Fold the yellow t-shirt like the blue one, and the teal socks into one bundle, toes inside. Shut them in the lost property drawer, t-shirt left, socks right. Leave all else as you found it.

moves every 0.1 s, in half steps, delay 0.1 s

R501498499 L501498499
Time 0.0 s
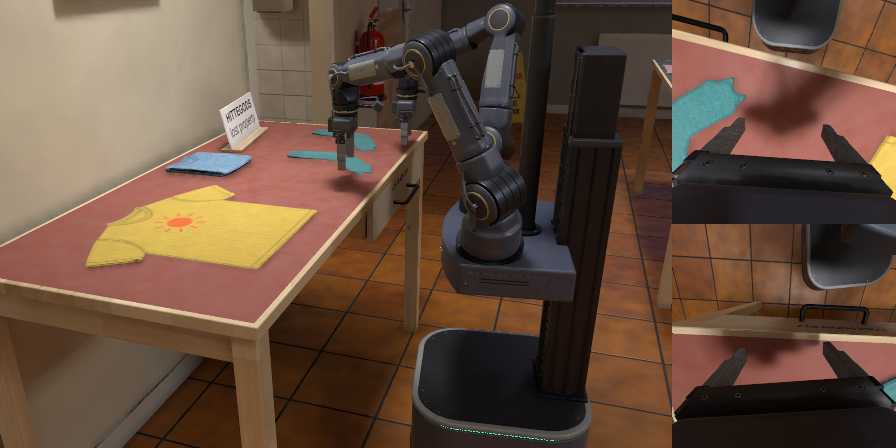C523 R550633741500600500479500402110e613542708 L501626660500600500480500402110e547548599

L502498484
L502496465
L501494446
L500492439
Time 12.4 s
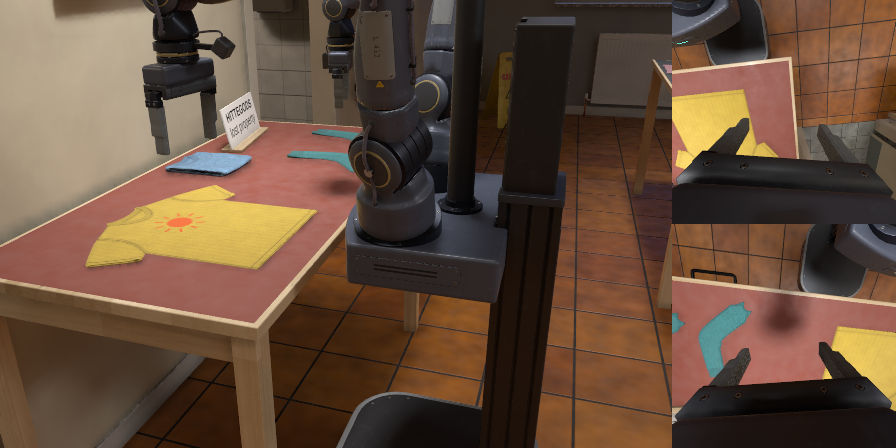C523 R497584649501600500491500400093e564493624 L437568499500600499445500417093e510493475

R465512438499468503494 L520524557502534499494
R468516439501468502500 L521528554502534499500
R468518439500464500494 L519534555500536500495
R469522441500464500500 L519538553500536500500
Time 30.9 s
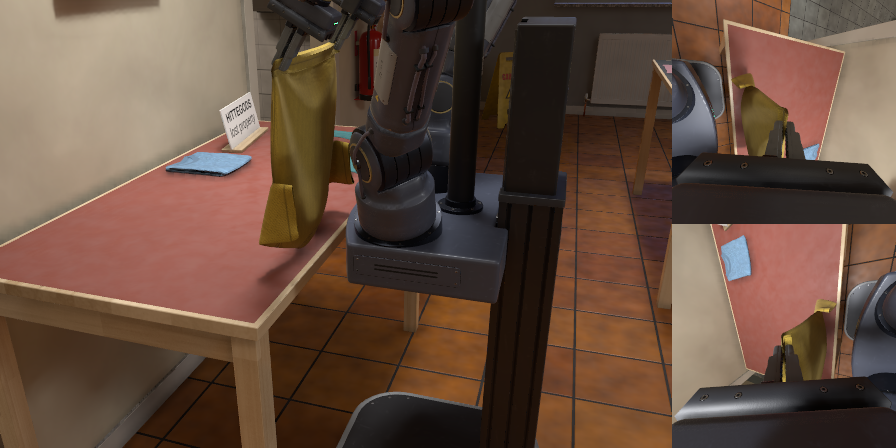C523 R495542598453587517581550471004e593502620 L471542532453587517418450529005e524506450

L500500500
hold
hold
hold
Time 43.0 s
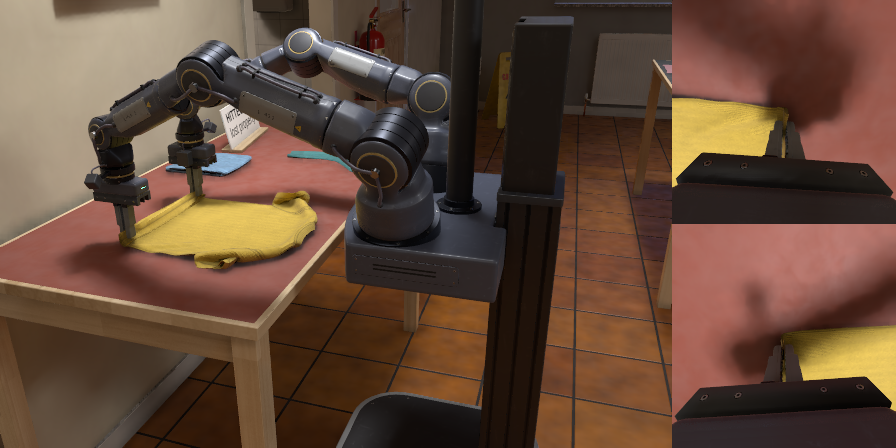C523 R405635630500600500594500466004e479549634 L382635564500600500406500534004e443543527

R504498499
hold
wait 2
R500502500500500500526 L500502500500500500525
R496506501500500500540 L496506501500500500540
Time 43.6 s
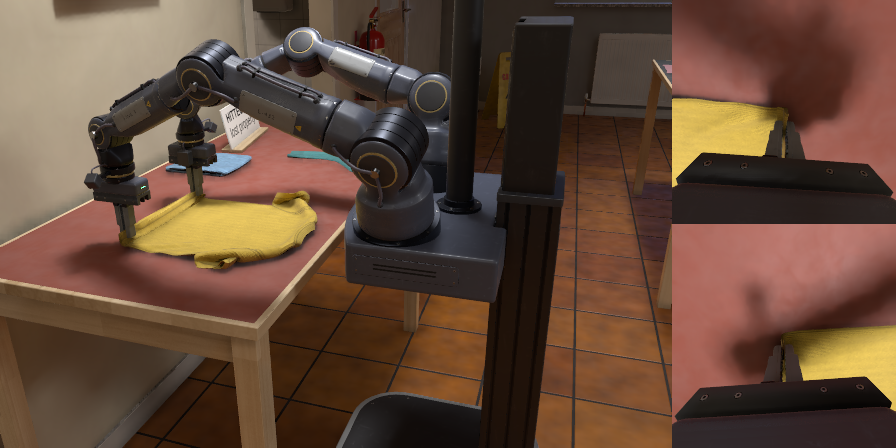C523 R405636630500600500594500466004e479549634 L381636564500600500406500534004e443543527

R494506502500500500540 L494506502500500500540
R494502502500500500540 L494502502500500500540
R496498501 L497500503500500500536
R496498501 L497498503
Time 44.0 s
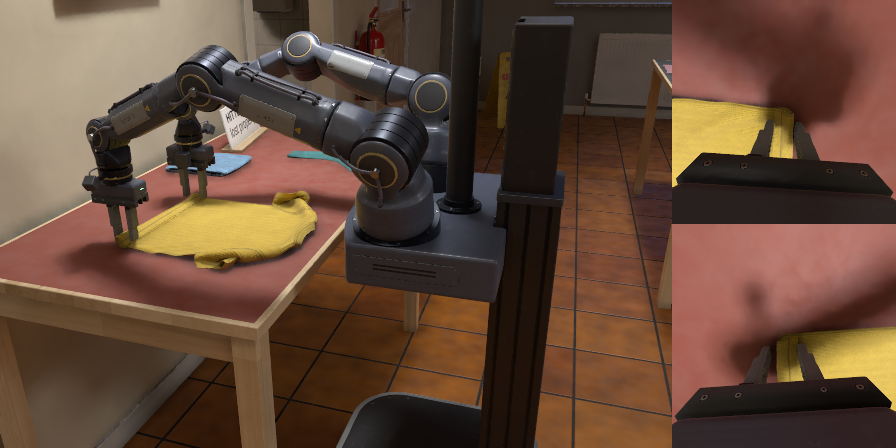C523 R404637631500600500594500466050e478552633 L380637565500600500406500534043e442546528

R496498501 L496498501
R494498502501500502500 L494498502
R487498505502500506500 L487500505502500506500
R477498508504500511500 L477498508504500511500
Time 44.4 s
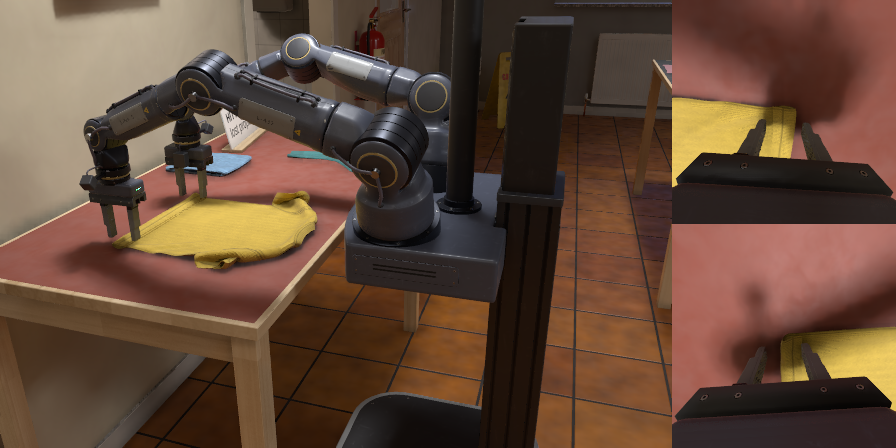C523 R402637631499600500594501466050e477553633 L378637566499600501406499534050e442548528

R472496510505500515500 L472496510505500515500
R470492511506500517500 L470492511506500517500
R468486511507500521500 L470488511507500521500
R470480511508500523500 L470480511508500523500
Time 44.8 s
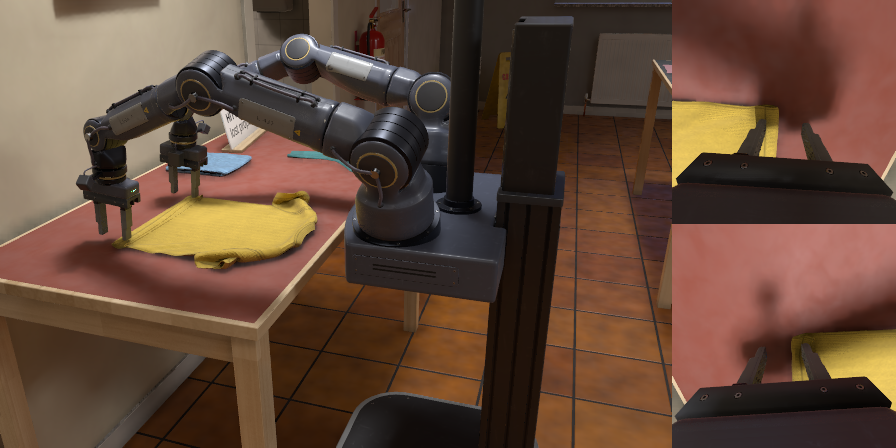C523 R394635634484599505593517467050e477552633 L370635568485599506407484533050e442546528

R479468507507500519500 L479468507507500519500
R487456505505500515500 L487454505505500515500
R496446501505500513500 L494444502505500513500
R502446499503500509500 L500446500503500509500
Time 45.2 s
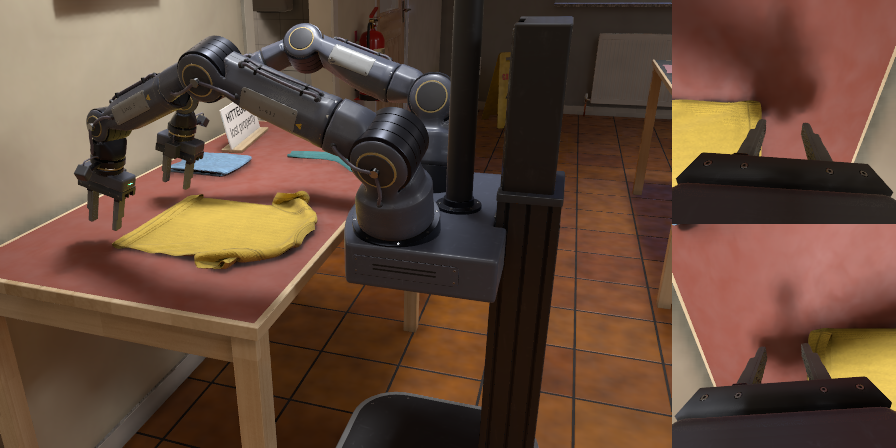C523 R391627635475596509591527468050e480544634 L368627569475596509409473533050e445539527

R502464499 L502464499502500506500
R502484499501500502500
R502500499
hold
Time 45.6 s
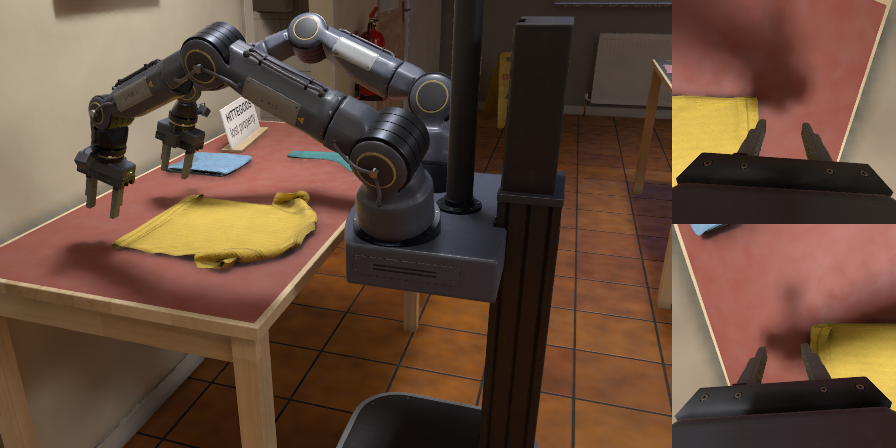C523 R391623635472596509590529468050e482541634 L368623569473596510410471532050e446536526

R504500499500500500503 L506498498
R511500488499500496500 L515500501499500496500
R519504476497500492504 L528504507497500492503
R523508469497500491500 L537508510497500491500
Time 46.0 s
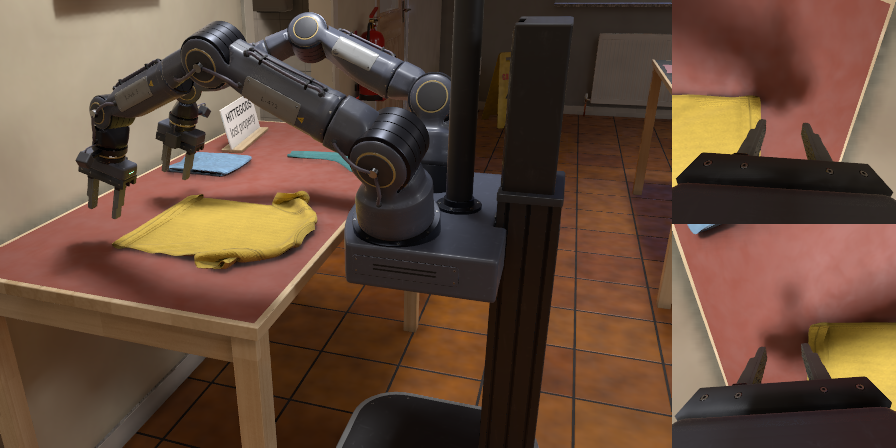C523 R393623633475596508591526468050e482541633 L370623570475596509409474533050e446535526

R527510467496500489506 L542510511496500489505
R528514465495500487500e492512494 L543514508495500487500
R526518465495500485503e489520493 L543520508495500485508
R524524472495500485500 L538522506495500485500
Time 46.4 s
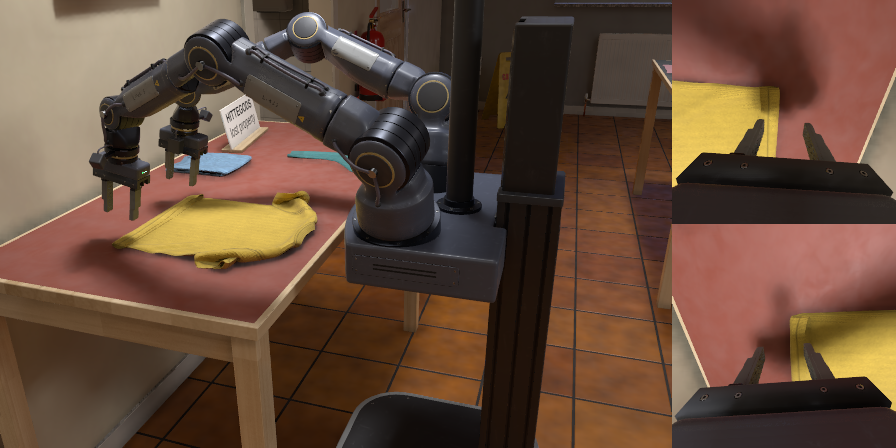C523 R398627626484599506593517467059e481542632 L379627572484599506407483533058e447535528

R523524475495500485500 L534524505495500485500
R519524483495500485500 L526526501495500485500
R517526488495500487500 L521528499495500487500
R514530493497500491500 L514530497497500491500
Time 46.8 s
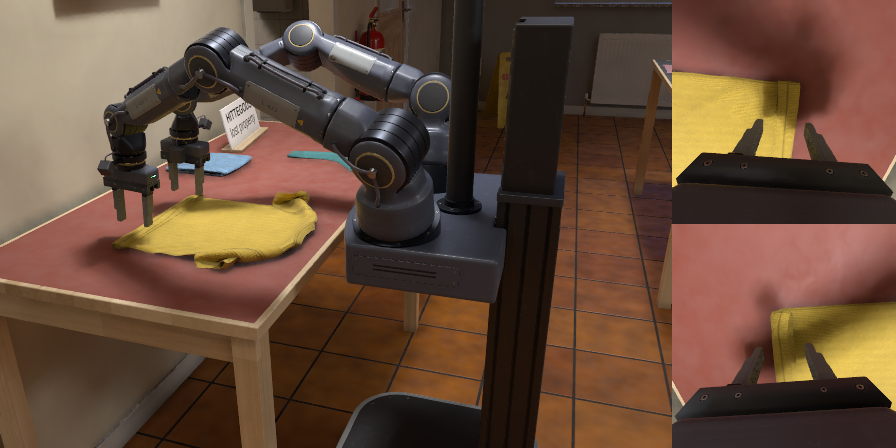C523 R402632622495600502594505466059e478546630 L384633573495600502406495534058e446540531

R511530496497500492500 L509528497497500492500
R508530499498500494500 L508528497498500494500
R504526501498500494500 L506524498499500496500
R498514501499500498500 L500514500
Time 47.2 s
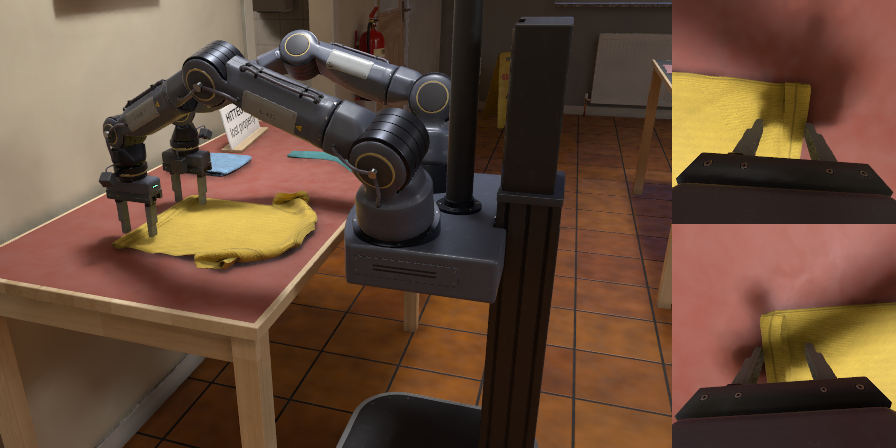C523 R403639622500600500594500466059e476551630 L385639572499600500406499534058e444545532

R492502501501500502500 L492504503501500502500
R487496505502500506500 L487498505501500504500
R483496506502500506500 L483496506502500506500
R481496507502500506500 L481496507502500506500
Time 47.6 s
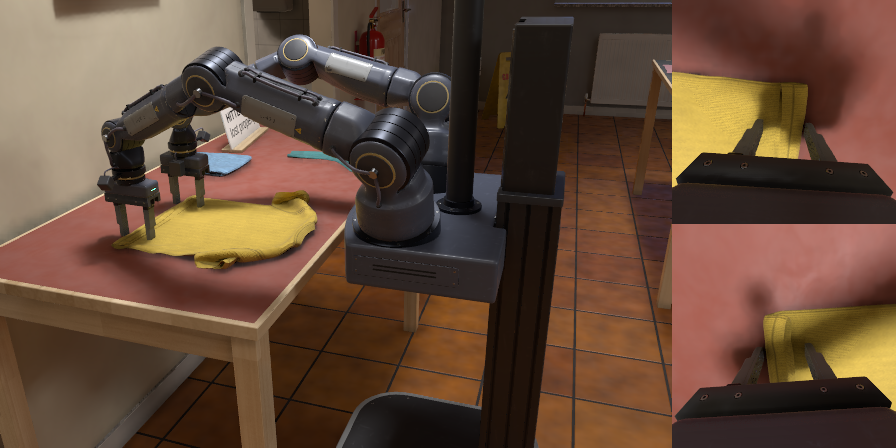C523 R400639623497600501594503466059e475553629 L382639573497600501406497534058e443547533

R481496507502500506500 L479496507502500506500
R482496509502500506500 L480496505502500506500
R482498509502500506500 L481496507502500506500
R483498506502500506500 L481496507502500506500
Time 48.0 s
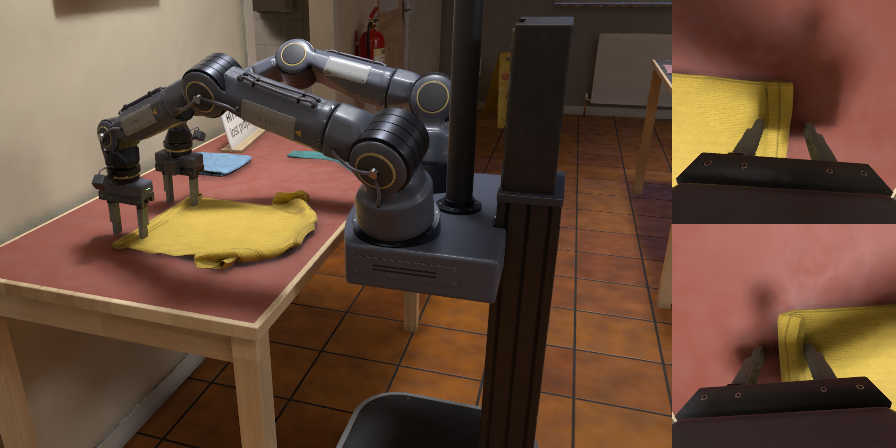C523 R396639624494600502594506466059e474556627 L378639575494600502406493534058e443550533

R483496506502500506500 L483498506502500506500
R485496505 L486498503
R489498504501500504500 L489496504501500504500
R494498500 L494498502
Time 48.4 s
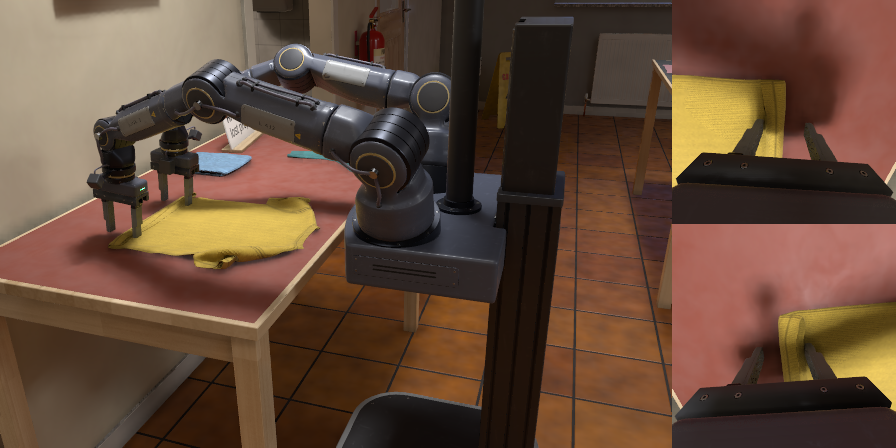C523 R392639625491600503594509466059e473558626 L374639576491600503406490533058e443553534

hold
R502498499
hold
L502498499
R496494501501500502500 L496494501501500502500
R491490503502500506500 L491490503501500504500
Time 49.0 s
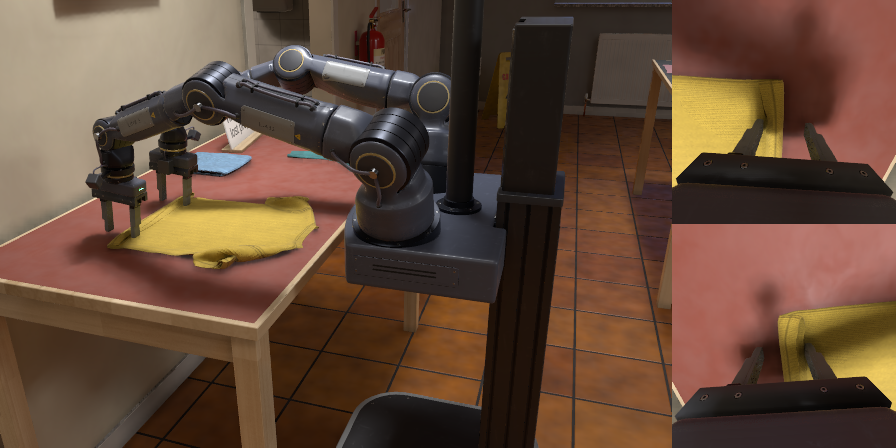C523 R392638626490599503594510466059e473558625 L374638576490599503406490534058e443553535

R485488505503500508500 L485488505503500508500
R484486508503500508500 L483486506503500508500
R479486507503500508500 L479484507503500509500
R477486508503500509500 L477486508503500509500
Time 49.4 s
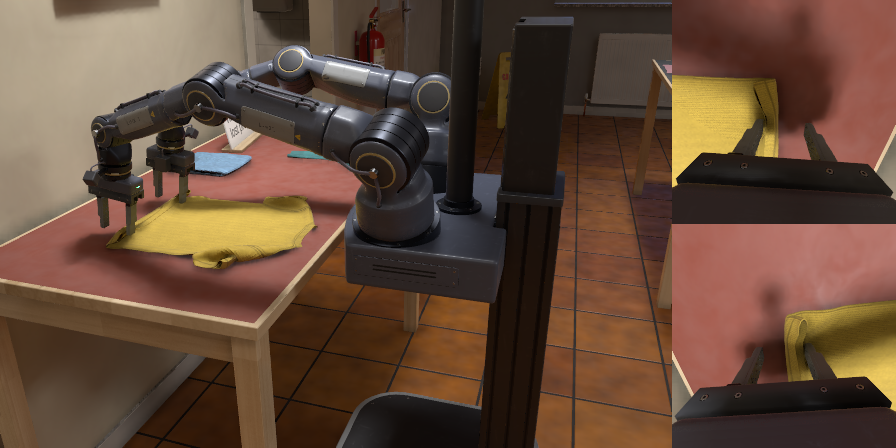C523 R387636627485599505593516467059e473559624 L370636578485599505407484533058e443554535

R475490509504500511500 L475488509504500511500
R474492509505500513500 L474492509505500513500
R474496509505500513500 L474496509505500513500
R474498509505500513500 L474498509505500513500
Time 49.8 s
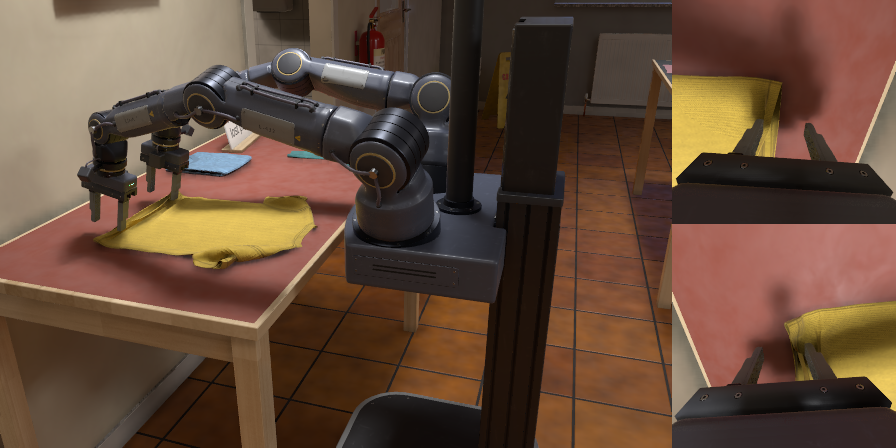C523 R382634629478597508591524467059e472560623 L364634580478597508409476533058e442556536

R476498511507500513500 L475500509505500513500
R477500508506500511500 L477500508504500511500
R481500507504500511500 L481500507503500509500
R485502505503500509500 L485502505503500509500
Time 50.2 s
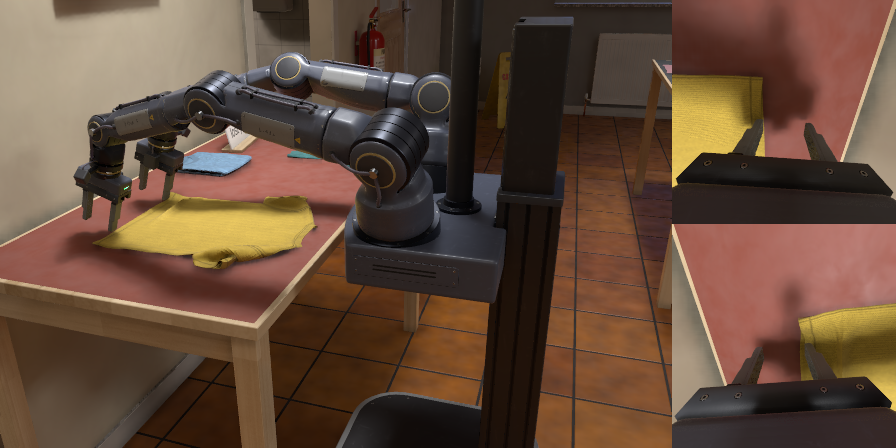C523 R376635631469594511589533468059e471563621 L358635582469594511411467532058e442559537

R493498505 L492498503
hold
hold
hold
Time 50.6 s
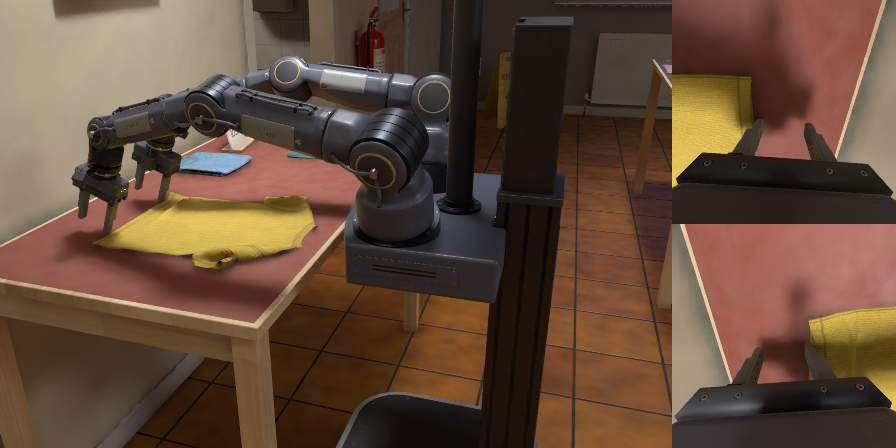C523 R374635632467594512588535469059e471563621 L357635582466593512412464532058e442559537

hold
hold
R506498498
L506498498
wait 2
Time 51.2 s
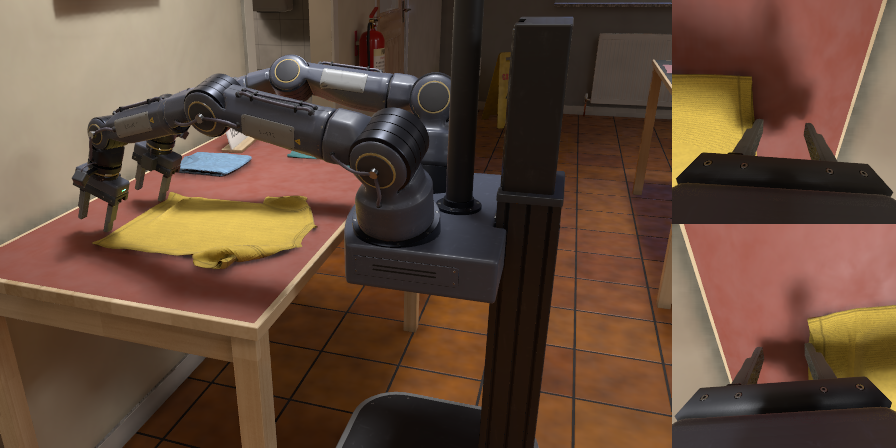C523 R375635632467593512588535469059e471563621 L357635582466593512412464532058e442559537

hold
R520486497497500499500 L516488490499500498500
R539474497497500497500 L531476481499500496500
R552466498498500494500 L541466473498500494500
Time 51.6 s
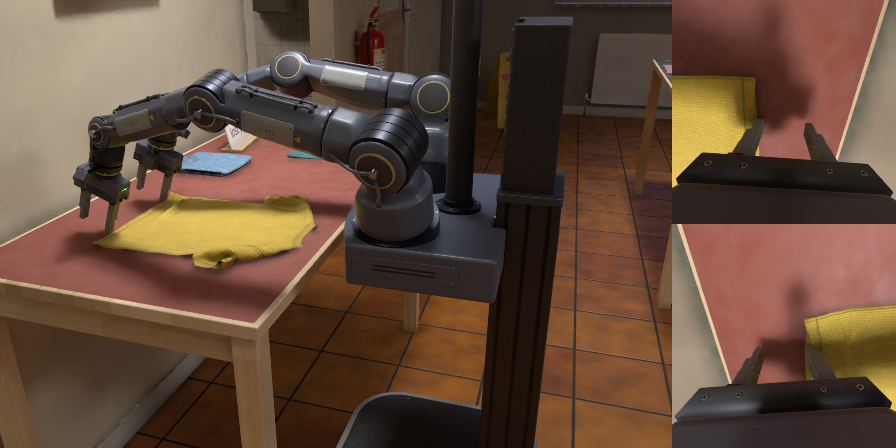C523 R378633631468594511588534468059e473556625 L360633581468594511412466532058e443552535

R559470498497500492497 L547470471497500492497
R565474498497500491500e529448534 L550474468497500491500
R571476498496500489500e533450535 L557476463496500489500
R578478500496500489500 L563478457496500489500
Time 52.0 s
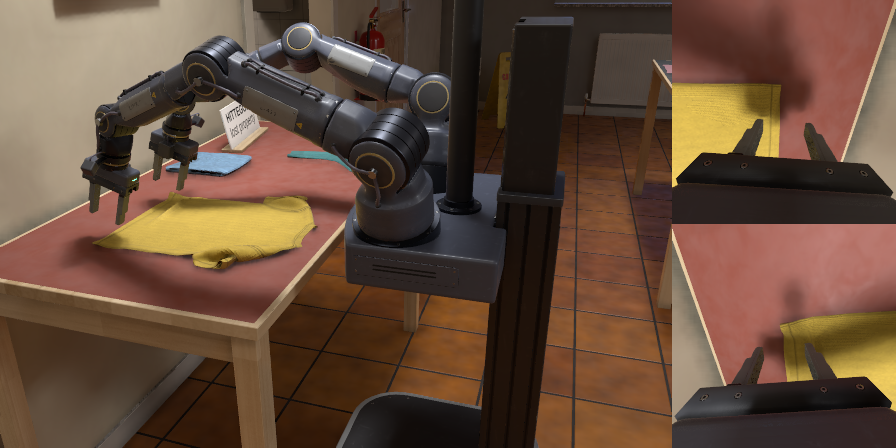C523 R391627631474596509590528468056e480543632 L370627574474596509410472532057e446538529

R581480501496500489493 L565480456496500489491
R589482505495500487500 L567482451496500489500
R592482504495500487495 L571482449495500487496
R594484503495500487500 L573484449495500487500
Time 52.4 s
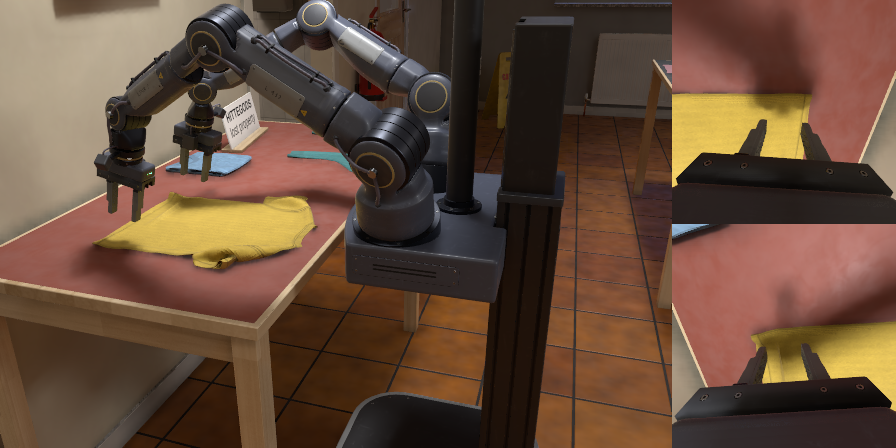C523 R409623632482598506592519467044e490531638 L384624564481598506408480533044e451525522

R596486502495500487497 L576486450495500487496
R594490501495500487500 L576490450495500487500
R593494499495500487500 L574494451495500487500
R592498497496500489500 L574498453497500491500e527466476
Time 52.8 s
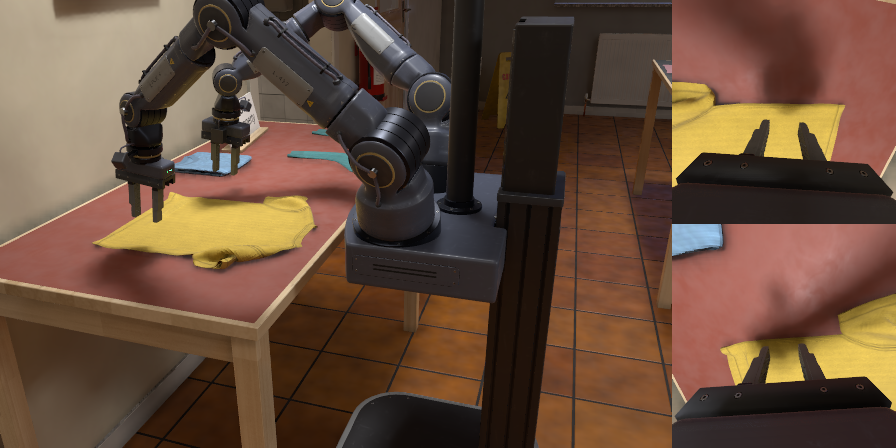C523 R431622632492600503594509466041e500522642 L401622552491600503406491534040e456516514

R591502493497500492500 L573500455497500492500e529466479
R588504492498500494500 L574502457497500492500
R587506493498500494500 L570506458498500494500
R580508493498500494500 L564508460498500494500
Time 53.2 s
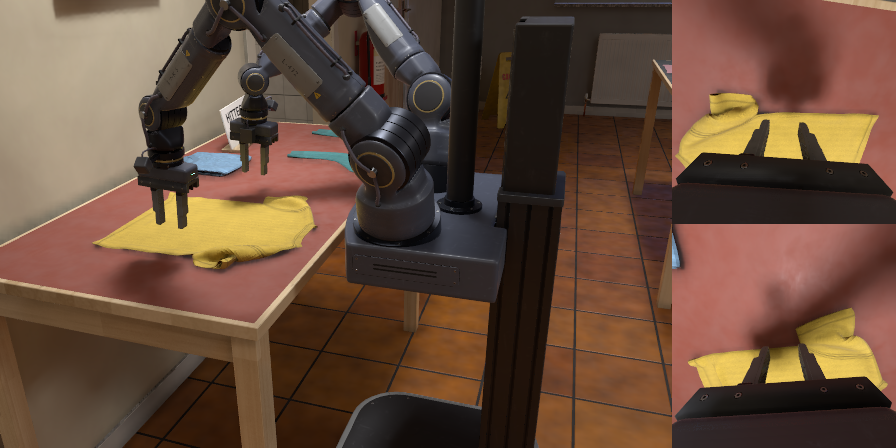C523 R449623631495600501594505466041e510515644 L416623543495600502406495534040e463509509

R576510492498500494500 L563510463498500494500
R569510493498500494500 L558510467498500494500
R567510491 L557512469
R561510491499500496500 L550512474499500496500
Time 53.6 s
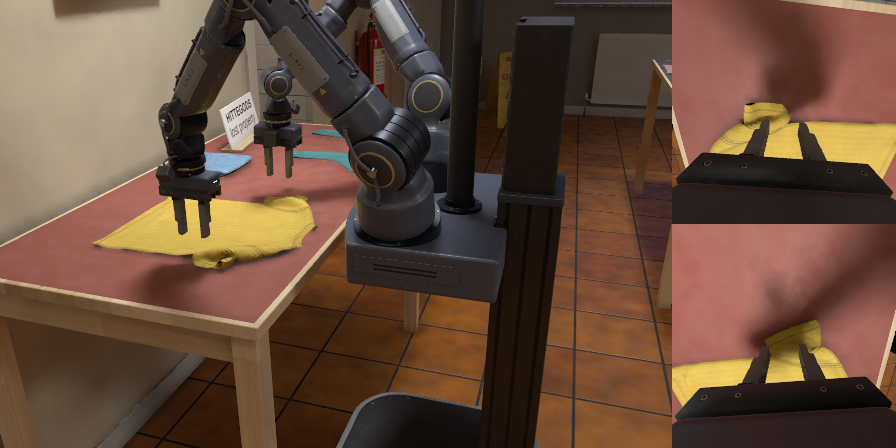C523 R464625629498600500594502466041e517511644 L428625537498600501406498534040e467505505

R552510492 L543510478499500496500
R530508496 L527506486
R512502498499500498500
hold
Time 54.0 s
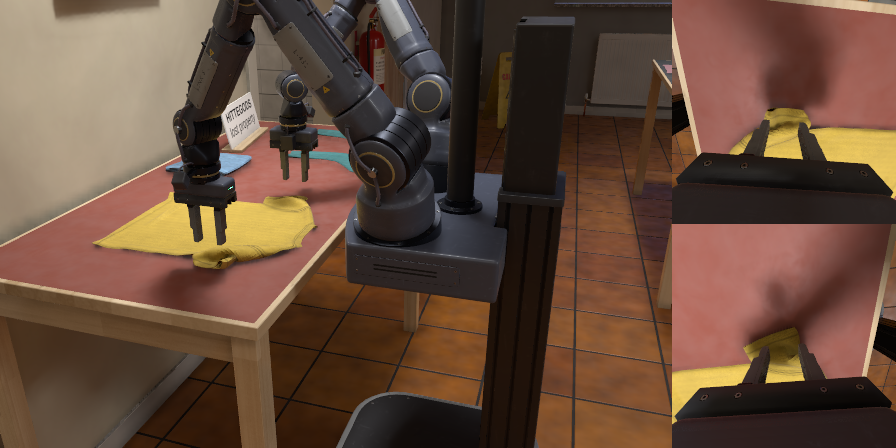C523 R469627628500600500594500466041e519510644 L433626534500600500406500534040e468504504

hold
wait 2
R497498499
L500500500
hold
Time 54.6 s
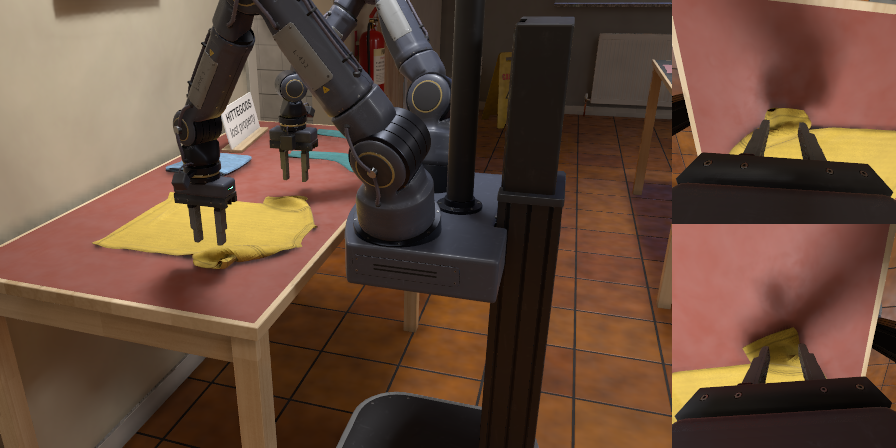C523 R469627628500600500594500466041e519510644 L433626534500600500406500534040e468504504

hold
hold
R504506499500500500495e498506507 L503504497500500500495
R508512499500500500488e494508508 L507512495500500500488
R510518499e491508505 L509518495
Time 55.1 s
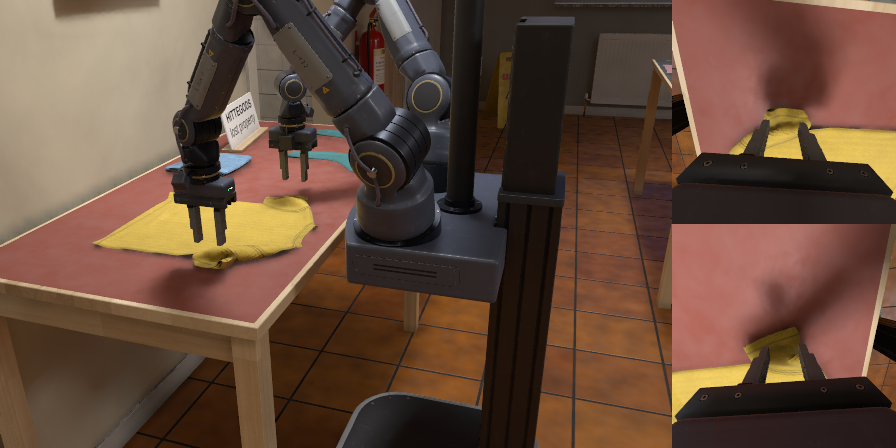C523 R469627628500600499594500466041e518511645 L433627534500600500406500534039e467505505

R510520499500500500484e490508501 L509520497500500500488
R509522497e488510502 L508522497
R508522497501500502493e486510503 L508522497500500500494
R506524498 L505522496
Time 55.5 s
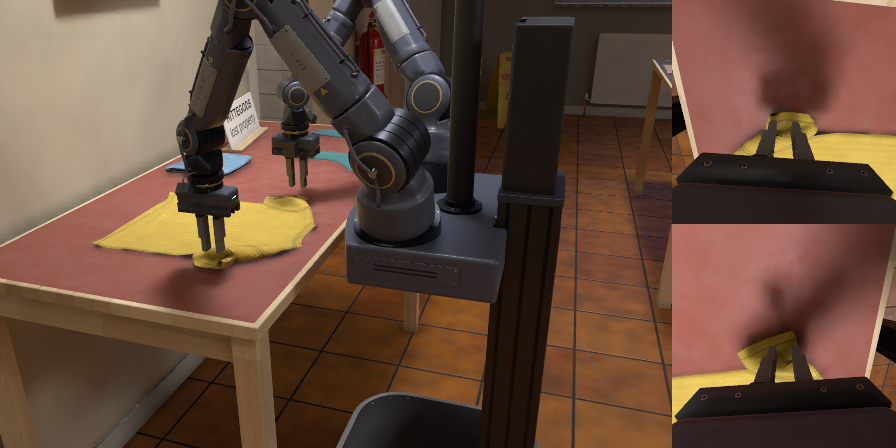C523 R470632628500600499594500466014e516512646 L434632534500600500406500534014e465507507

R506524498500500500500 L503524497
R504524499 L504524499
R500520500 L502522499
R500518500 L502518499
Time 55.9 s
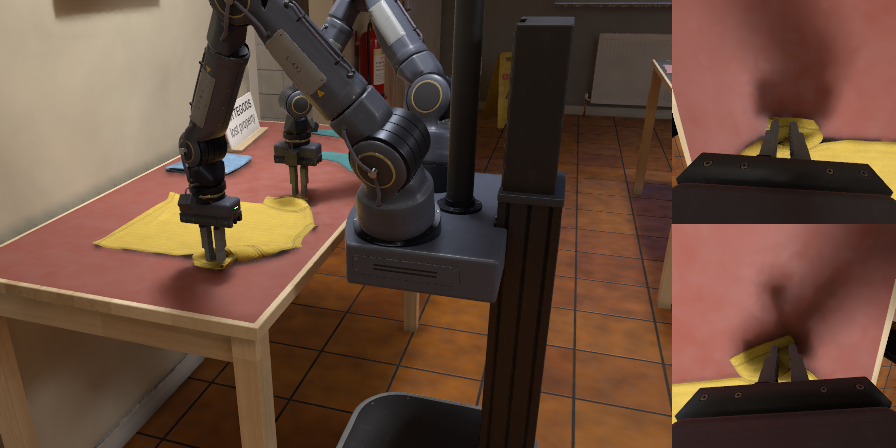C523 R471638628500600500594500466013e512515646 L435638533501600500406501534014e462510509

R502514499 L499514498
R502508499 L502508499
R502502499
hold
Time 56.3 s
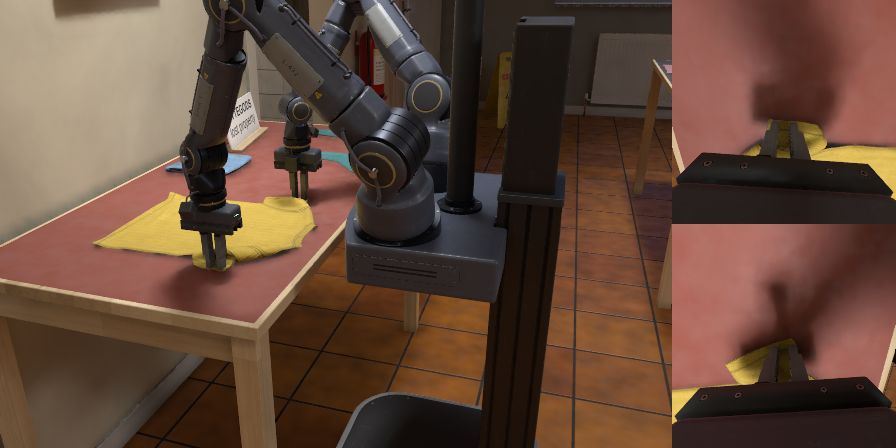C523 R471640628500600500594500466013e511516646 L435640533500600500406500534014e461511510

hold
R504500501 L502502495
R507500502 L503502490
R509500501 L504500486
R509500501 L503500484
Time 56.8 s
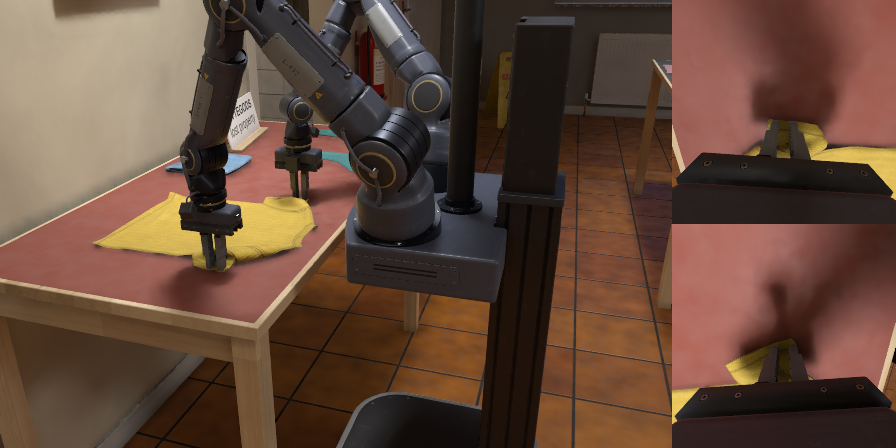C523 R472640628500600500594500466014e511516646 L435640532500600500406500534014e461511509

R511500502 L503502484
R511500502 L505502483
R511502502 L506500481
R511502502 L503500480
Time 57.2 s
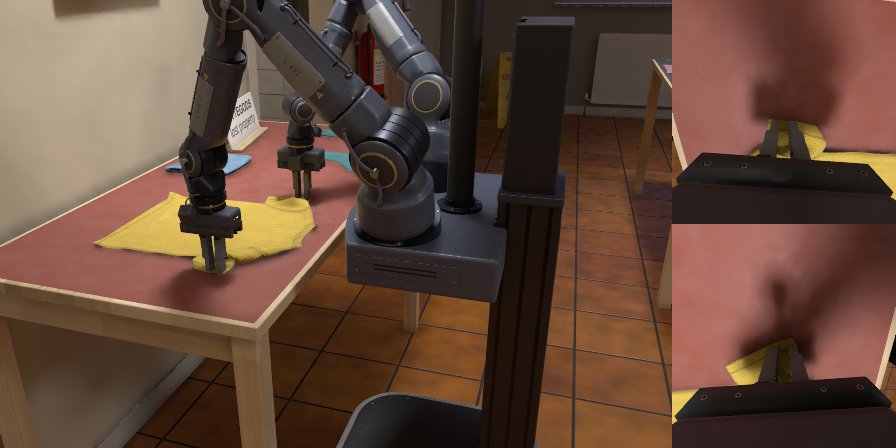C523 R473640629500600500594500467014e512515647 L435640528500600500406500534014e461510507

R513500502 L503502480
R514500504 L504502482
R512500504 L506500481
R511500502 L505500479
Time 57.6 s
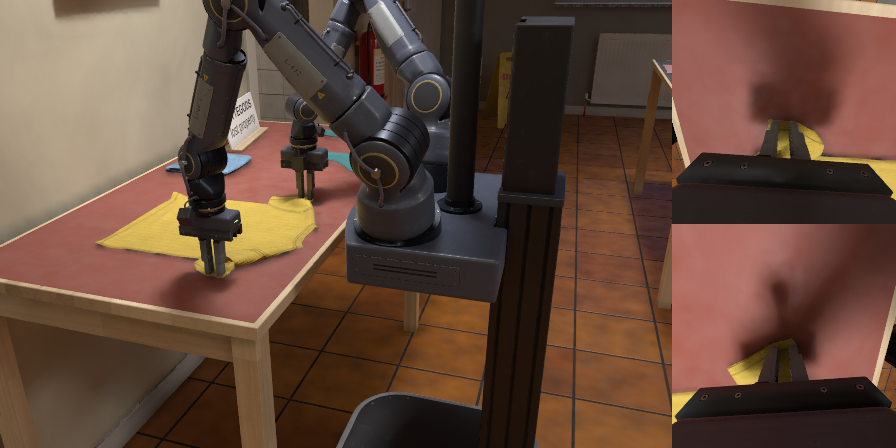C523 R475640630500600500594500466014e514515647 L435640525500600500406500534014e461510504

R513500502 L503502480
R513500502 L503502480
R512502504 L504500482
R510502503 L504500482
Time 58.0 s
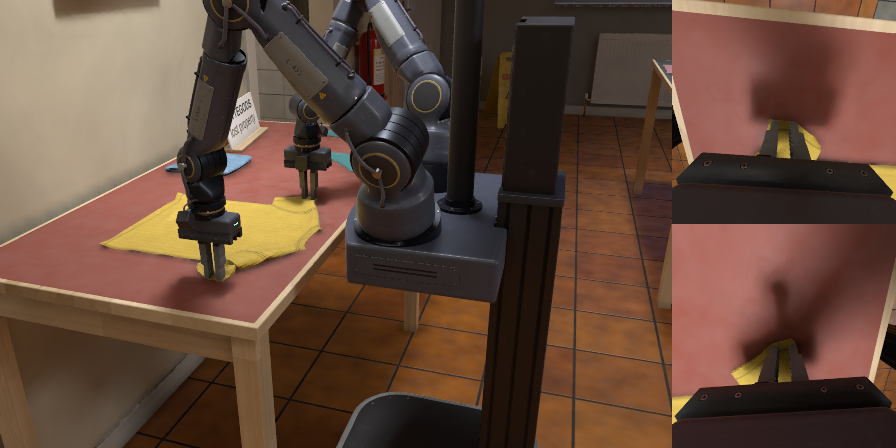C523 R477640630500600500594500466014e515514647 L436640522500600500406500534014e462510502

R511500502 L505502483
R511500502 L505502483
R510500503 L504500486
R507500502 L502500489
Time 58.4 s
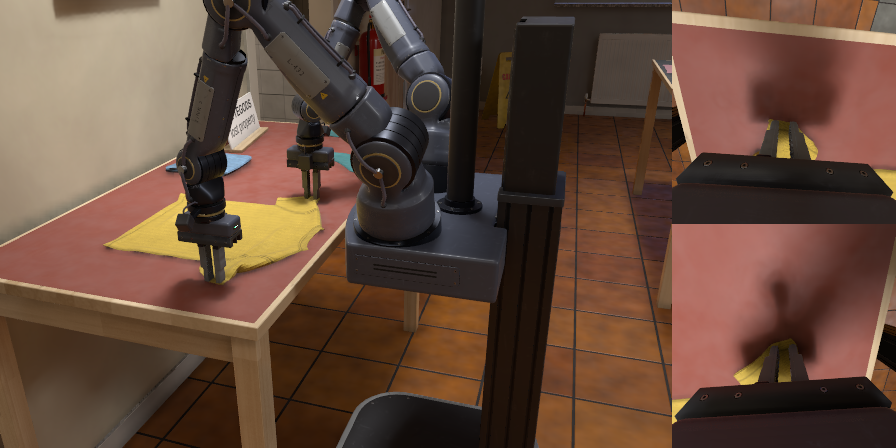C523 R479640631500600499594500466014e516514647 L436640519500600500406500534014e462509500

L504502492
R504500501 L502502495
hold
hold
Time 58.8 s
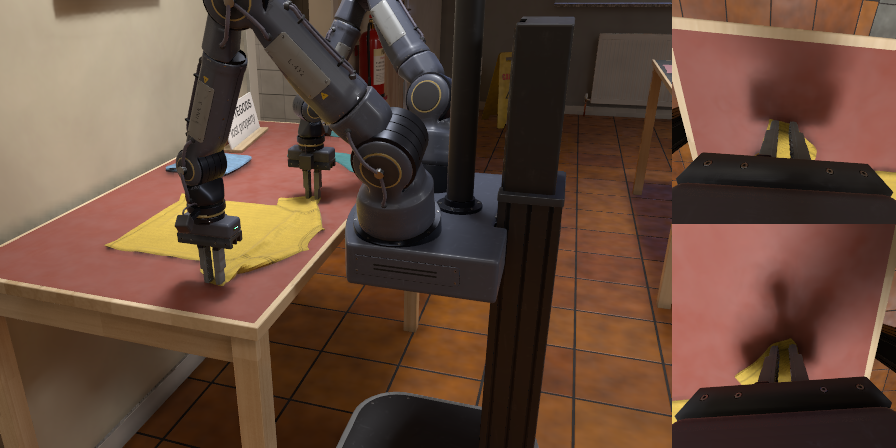C523 R479640631500600499594500466014e516514647 L436640518500600500406500534014e462509499

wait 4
R502488499 L501488497
R502476499502502499500 L500474500500498500500
R502472499500508500500 L498464513501492502500
R501474497500514500500 L494458525501484502500
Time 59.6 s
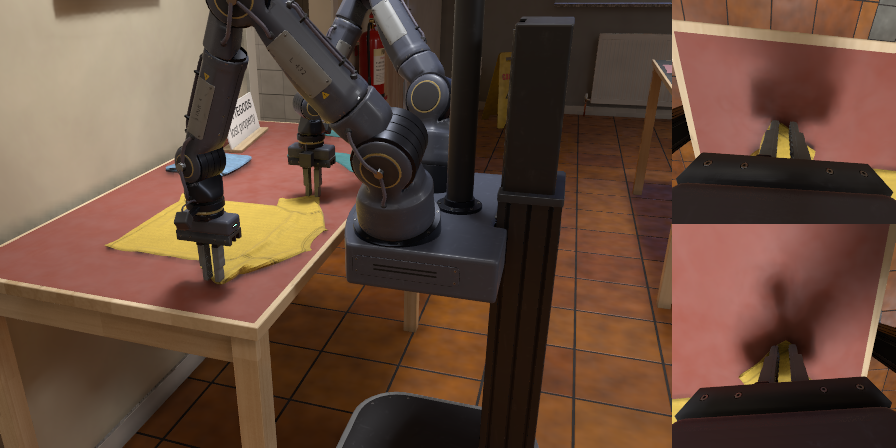C523 R480636631500600500593500464013e519511646 L436636519500600500405500531014e465507498

R499476498500520500500 L487458536500480500500
R499476496500522500500 L485464541500476500500
R499484498500524500500 L484472546503474503500
R501490497500526500504 L482474551506472506500
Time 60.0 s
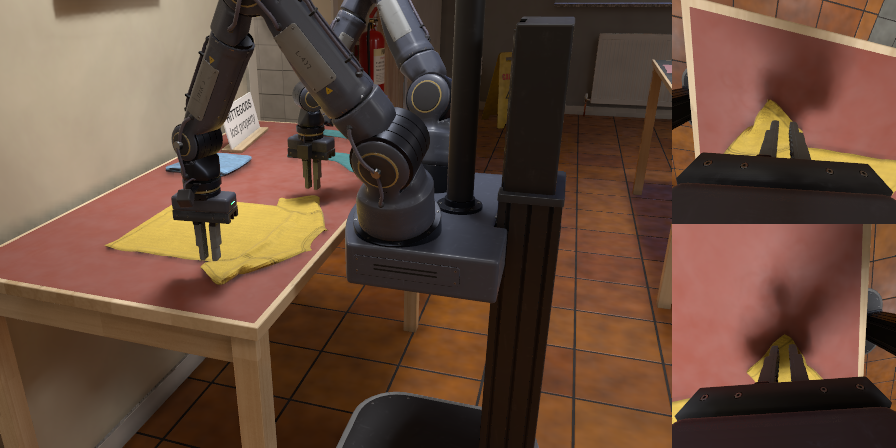C523 R479632630500600500588500452013e521509644 L433629526500600500402500517014e469504502

R501496496500526500500 L478478557506472506500
R501498496500528500506 L476480559506472506500
R501498496500530500500 L473480562506470506500
R501496496500532500500 L473480567507466508500e506500547
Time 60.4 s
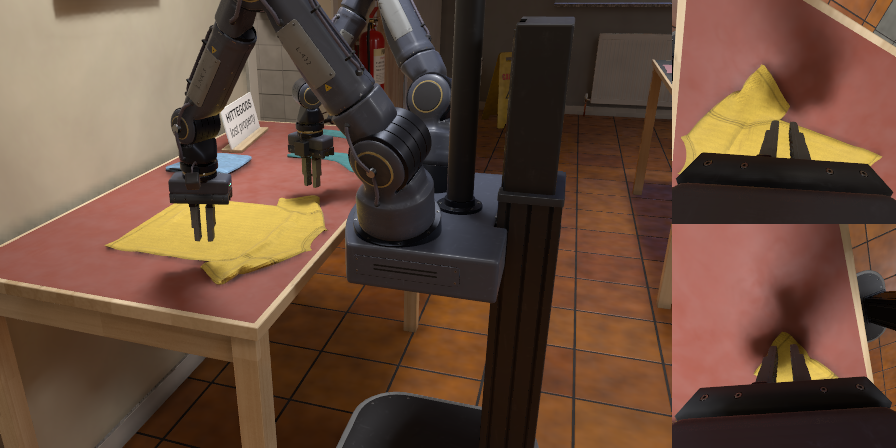C523 R479631630500600500574500433019e521508643 L427624540494600505400494493014e470503508

R501496496500532500500 L471482569507466508500e505502551
R502498495500532500505 L470482572509466507500e505506551
R502498493500534500500 L469484575509466507500
R502498495500534500500 L468486577509464507500
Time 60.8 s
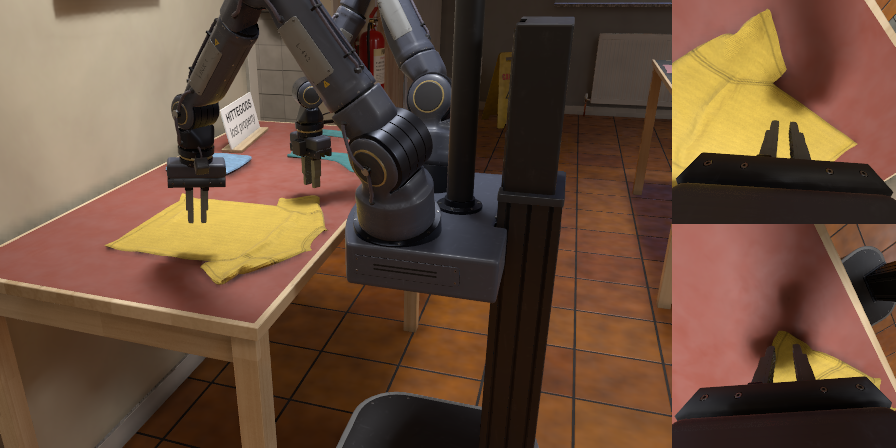C523 R479631629500600500556499417024e520507641 L421620555487599508406490468014e471504519

R501498496500534500500 L469488581507464508500
R500498494500536500504 L469490581507464508500
R500498494500534500500 L471492580509464507500
R502498493500534500503 L474494581509466507504
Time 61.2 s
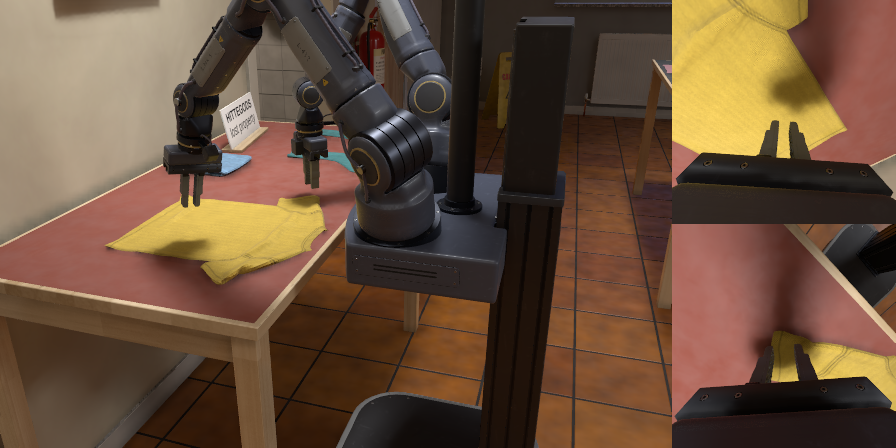C523 R479631628500600499536499407028e519506638 L415618570481598508416488447014e473508533

R502498493502534499500 L475498585509468507500
R502498493502532499500 L477502585511470507510
R502498493500532500500 L479508584512470504500
R502498493500532500504 L479514586512472504505
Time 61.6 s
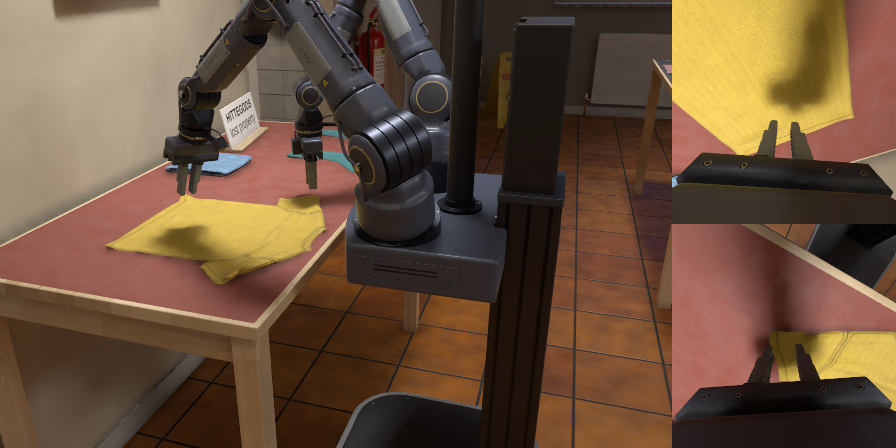C523 R479630627500600500509500400031e518505636 L409619591474596510434490426024e474515546

R502498495501530502500 L481520585510474505500
R502498493500530500500 L482524583510474505504
R502498493500528500500 L486526579511476502500
R500498494500526500503 L487528577511478502504
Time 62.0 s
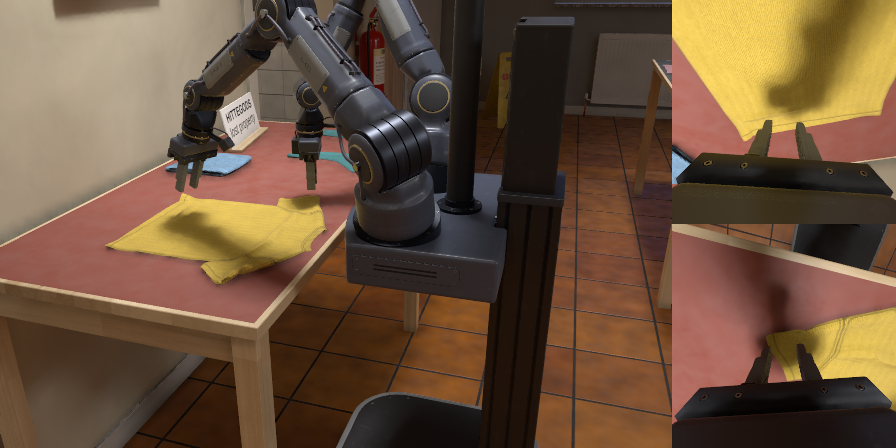C523 R479630626500600500490500401035e518504633 L405623607470595511448493415033e474527559

R502500493500524500500 L487526570510480503500
R502500495500524500500 L489526570508480504503
R502498495500520500500 L490524561508482504500
R501498496500518500500 L493520551507486502500
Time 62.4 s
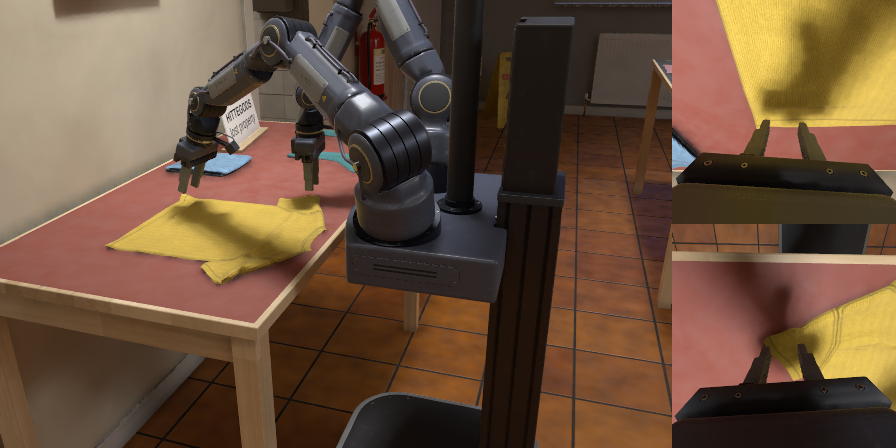C523 R479630625500600500471500404038e517503631 L402630624466593512463498407040e474541568

L496512531505492502500
L499504509503496501500
L500498500
hold
